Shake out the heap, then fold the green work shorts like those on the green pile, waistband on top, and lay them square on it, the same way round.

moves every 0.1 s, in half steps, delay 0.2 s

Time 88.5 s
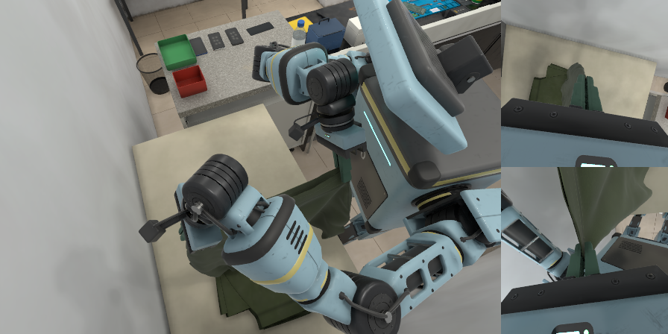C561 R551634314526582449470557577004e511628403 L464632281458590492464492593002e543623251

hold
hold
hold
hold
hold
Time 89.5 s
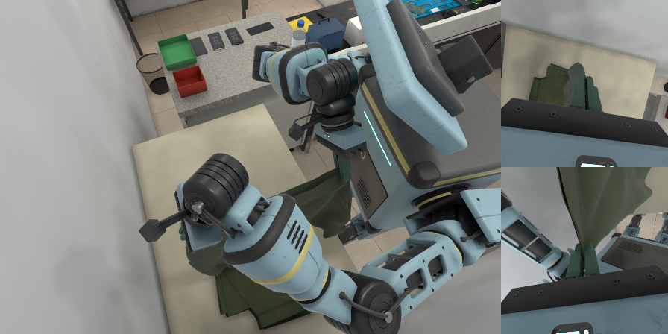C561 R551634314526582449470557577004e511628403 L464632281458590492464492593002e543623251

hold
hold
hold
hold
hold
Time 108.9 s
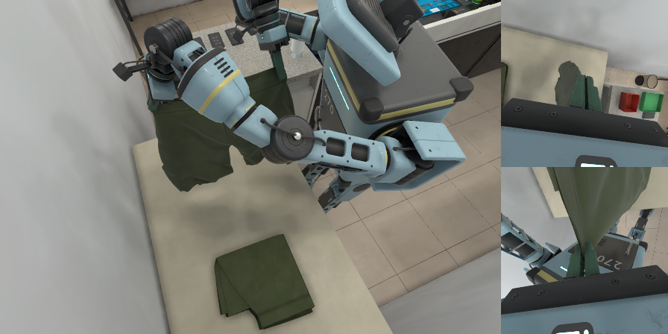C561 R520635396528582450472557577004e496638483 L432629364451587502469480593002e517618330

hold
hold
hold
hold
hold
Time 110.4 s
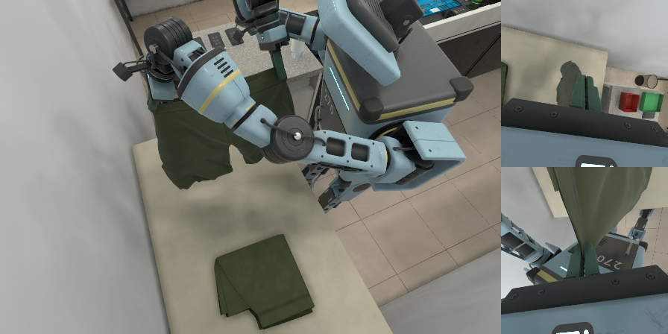C561 R520635396528582450472557577004e496638483 L432629364451587502469480593002e517618330

hold
hold
hold
hold
hold
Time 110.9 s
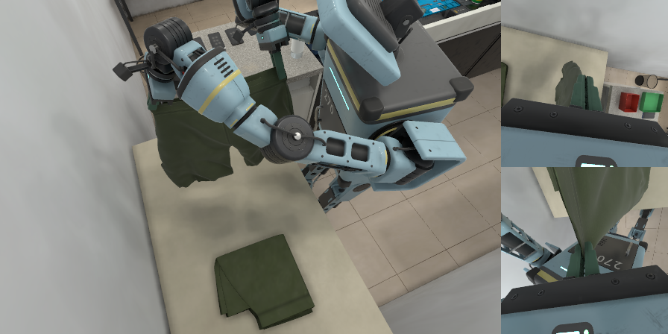C561 R520635396528582450472557577004e496638483 L432629364451587502469480593002e517618330

hold
hold
hold
hold
hold
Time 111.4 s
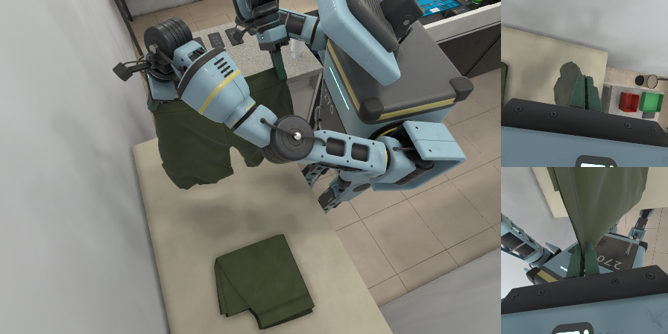C561 R520635396528582450472557577004e496638483 L432629364451587502469480593002e517618330

hold
hold
hold
R520500453 L516500451
R538500406 L534498405e510520382
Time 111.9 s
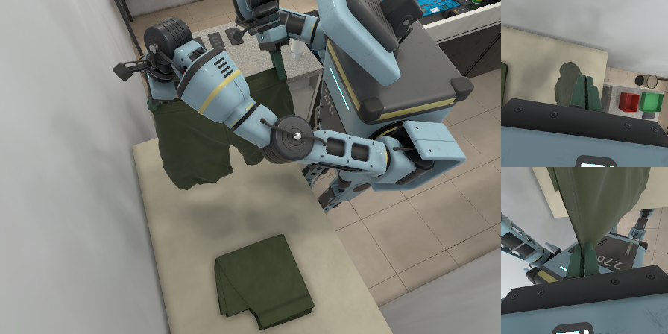C561 R520635396528582450472557577004e496638483 L432629364451587502469480593002e517618330

R553494364 L549492360e525520359
R566484339 L562486336e540520354
R568478345 L562476344e551516374
R561480366 L555478362e552512400
R539486412 L535486413e538506439
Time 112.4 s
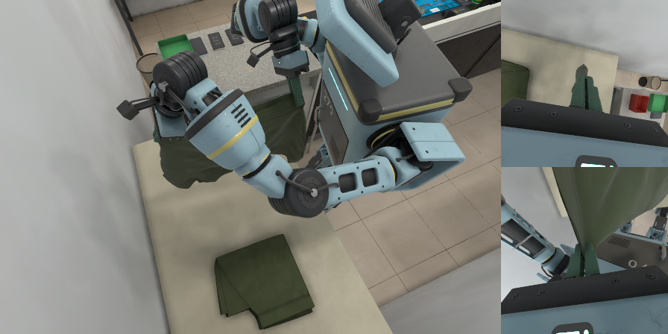C561 R530633370528582450472557578004e493630458 L442627337451587502469480593002e522622302

R517498465 L513498465
R489558526 L487560527
R467638575 L467640575
R450706608 L450710608500498500500
R445744624e499674674 L447746628
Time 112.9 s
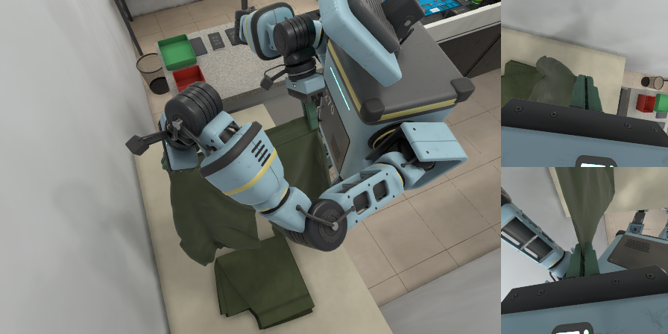C561 R536640354528582450472557577004e496626443 L449633322451587502469480593002e529626288

R447762632e541670691 L449762636
R451756632500500500500e579646683 L453754636
R460714616e586602647 L460714616
R473628581 L475630579
R484554541 L485552539
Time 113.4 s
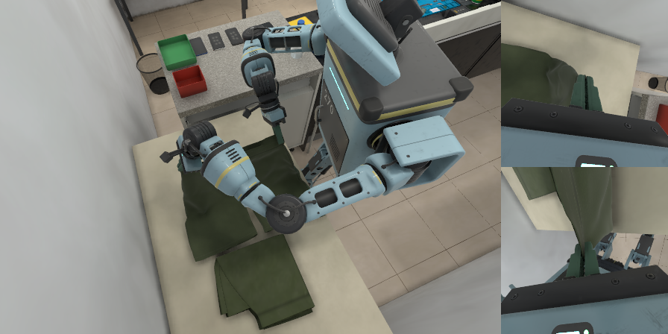C561 R523706388529581449473558577004e501670488 L435700356452588501468481593002e519659302

R491518514 L494518512
hold
R498500498502500500500
hold
hold
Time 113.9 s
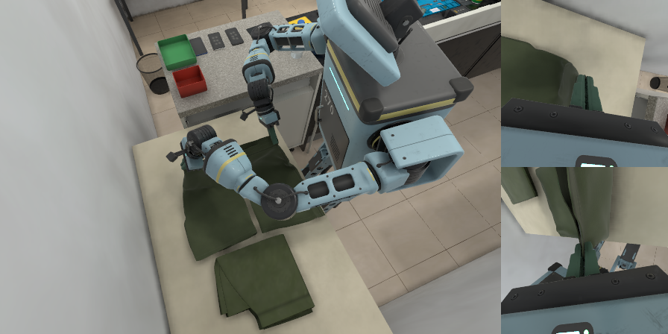C561 R520718397529581449472558577004e510676501 L432711364451587502468480593002e517667313

hold
hold
hold
hold
hold
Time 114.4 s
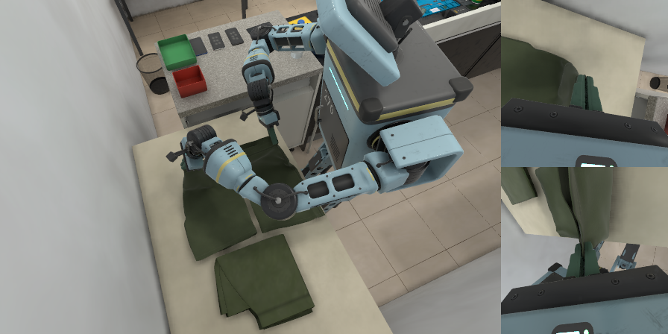C561 R520718396529582450472557577004e509676501 L432711364451587502468480593002e517667313

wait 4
R500510502 L498512504
R500522504500500502500 L496526506502500502500
R500534506 L496538510504502502500
R498540506498500502500 L496542512
R498542506498502502500 L498546512502500502500
R498542506 L496546512504500502500
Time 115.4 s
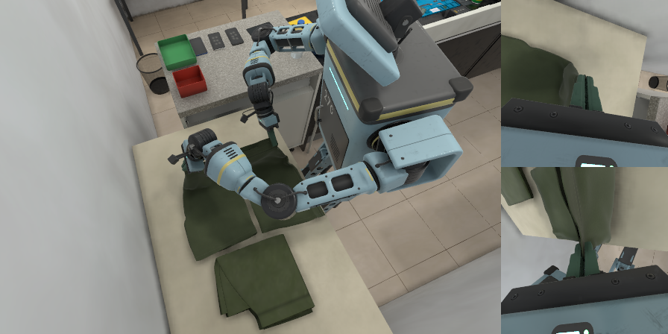C561 R520724397528582450472557577004e511678501 L431718366450587504469479593002e517670314

R498538506500500502500 L496544510
R498532504500500502500 L496538508502500502500
R498524504 L498528508502500502500
R500518504 L500520506
R502510502 L500510502
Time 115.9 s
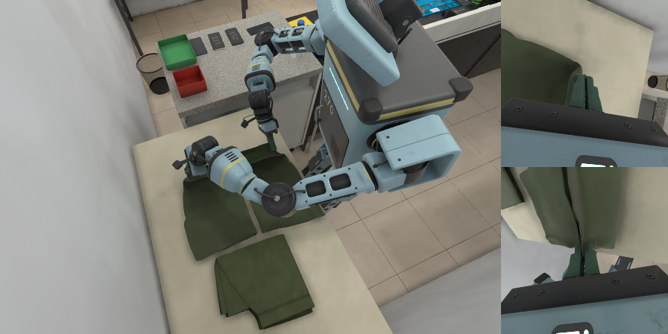C561 R519734398526582449471557577004e514682503 L430729369449586506469476592002e518676318

hold
hold
L500500500
hold
B500499500
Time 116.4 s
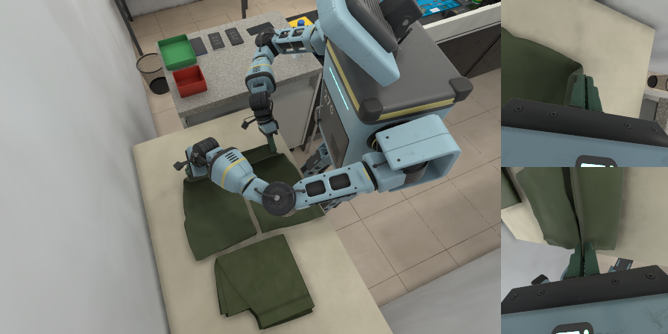C561 R519736399526582449471557577004e515683503 L430731369449586506470476592002e519677319

B501495500
B503488500
B504480500
R496500506498500500500 B505475500
R498500504 B506471499
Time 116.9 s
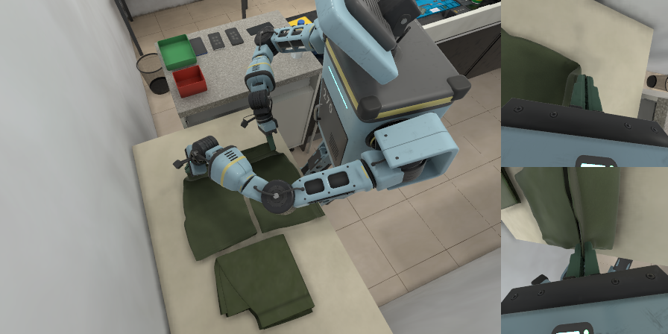C561 R518735402526582449471557577004e514683505 L429731372449586506470475592002e518677321

B507468499
B507467500
B507469500
B506471500
B505475500
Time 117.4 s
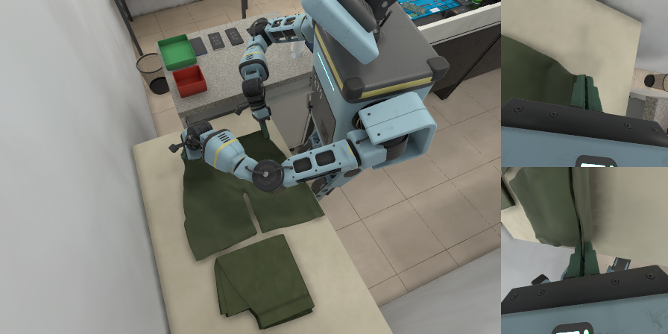C561 R512735417526582448471558577004e508683521 L423731387449586506470476592002e512677337

B504481500
B503487499
B502494500
hold
hold
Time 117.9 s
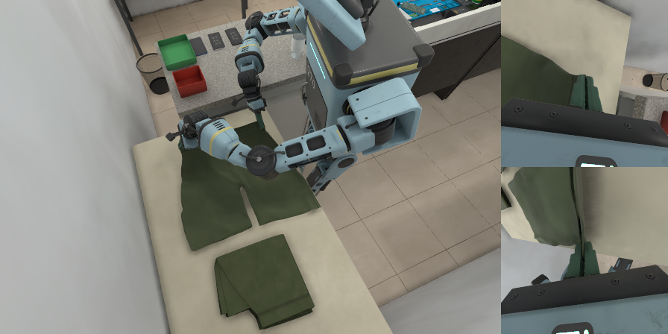C561 R507736429526581448471558576004e504683533 L418731400449586506470476592002e507677349

hold
hold
hold
hold
hold
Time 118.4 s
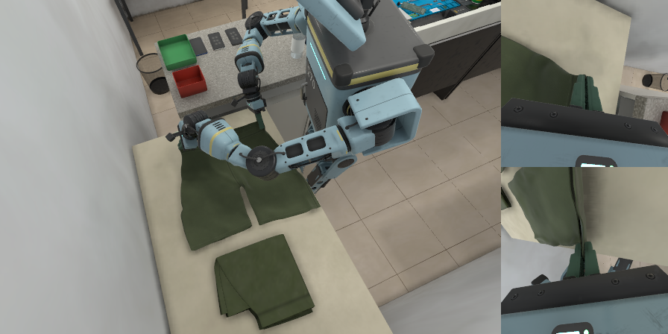C561 R507735429526582448471558577004e503683533 L419731399449586506470476592002e507677349

R498508504 L498506506500500502500
R496516512 L494516512500500504500
R495524518 L493526518502500504500
R493528518500500502500 L491530520502500506500
R493530518 L491534520502500506500
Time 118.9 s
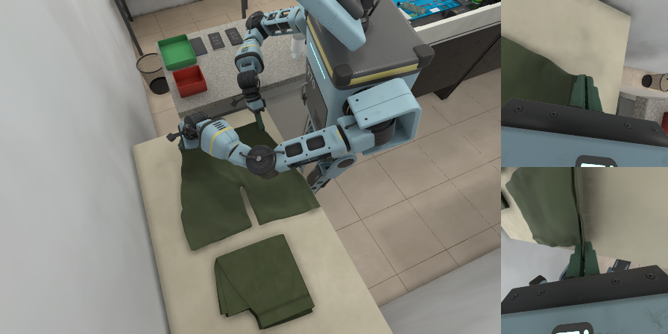C561 R507738431526582448471558577004e504684534 L418734401448585506470475592002e507678351

R493530518 L491534520502500506500
R493530518500502502500 L491534520502500508500
R493530516 L491534520500500508500
R493532518 L493534520502500506500
R495530518498500502500 L493532520502500506500
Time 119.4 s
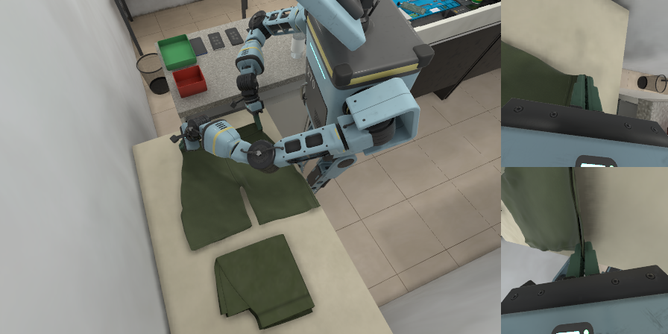C561 R505746435524582448471557577004e508685537 L415743407443582508472471592002e508682358

R495530516 L493534518502500506500
R495530514500502502500 L493534518502500508500
R494528512500502502500 L493532516502500508500
R494526512498500504500 L495528516
R496520510 L494520512502502504500
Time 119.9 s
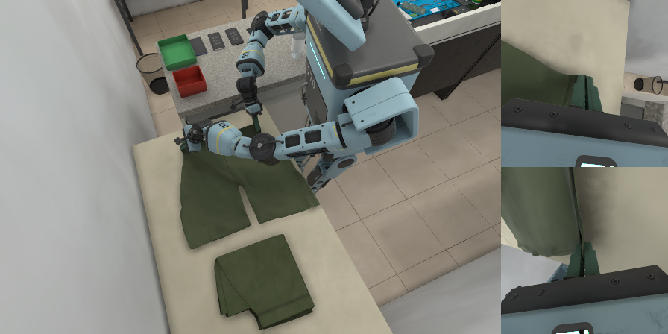C561 R503755440523582447470557577004e511687539 L413752412439578510474468591002e510686368

R498514506 L496514508
R498506502 L498510502500500502500
hold
hold
hold
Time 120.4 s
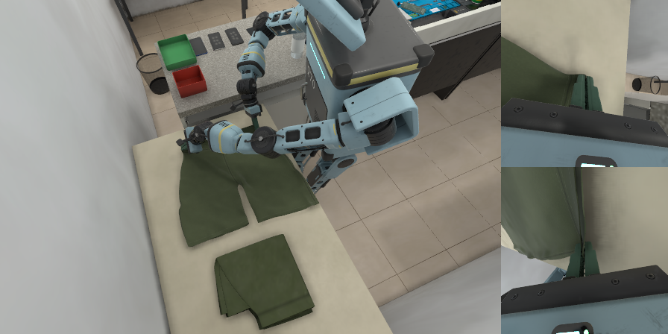C561 R502759441522582447469558576004e512688540 L412757414437577511475466591002e511687375

hold
L498500500500500500522
hold
hold
hold
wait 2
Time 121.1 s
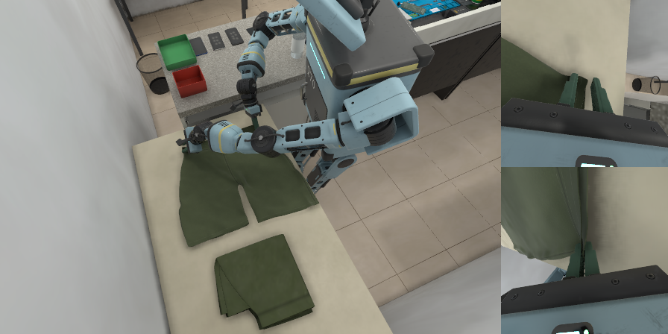C561 R502759441522582447469558576004e512688540 L412757414437577511475466591024e511686376

L502476500500500500504
L504450500500500500509
L506436500502498498500
L510438502506494496500
L514446497510488492500
L520456489515482485504
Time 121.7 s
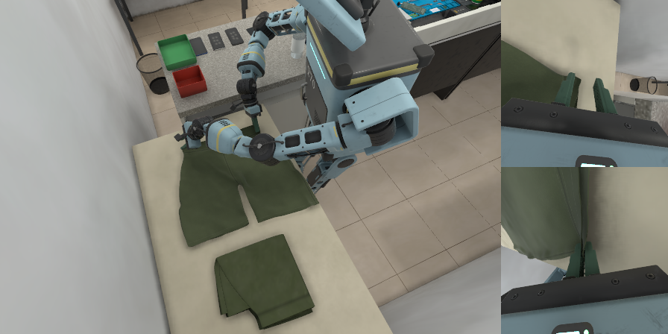C561 R502758441522582447469558576004e512688540 L414746414437577511474466590033e509685367

L525464481517480483500
L531468471517480481500
L535472465517480481500
L539474463517480483503e508498442
L540478458517480483500
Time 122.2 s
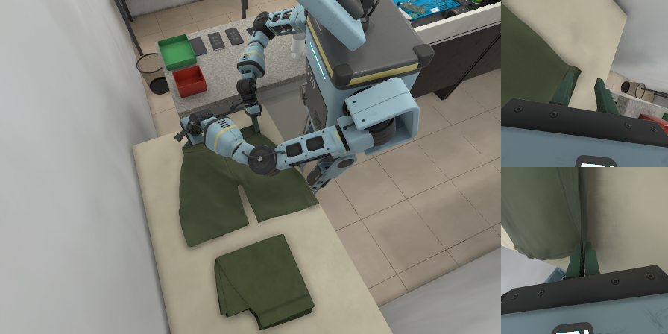C561 R502759441522582447469558576004e512688540 L420735409446583513453458578037e509683355

L542478454517480483500
L544480454517480481500
L544480456517480481504
L545482460517478481500
L543484462517478483500
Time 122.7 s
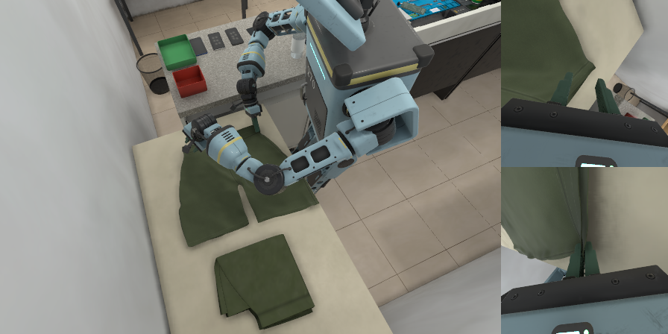C561 R502759441522582447469558576004e512688540 L432728398457589518433456559044e513684339

L543484462513478483500
L543482464509476484500
L543484466507474484500
L543484466507472484503
L543484466507474484500
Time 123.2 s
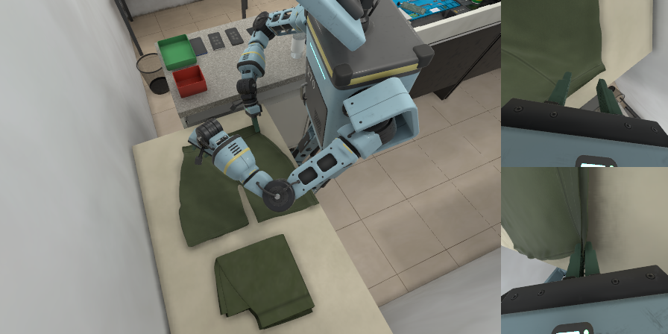C561 R502759441522582447469558576004e512688540 L443724388465592521417460539044e519685327

L545486466507474484500
L547486466505474484500
L547486466505474484500
L547486468507474484500
L549488468507472484500
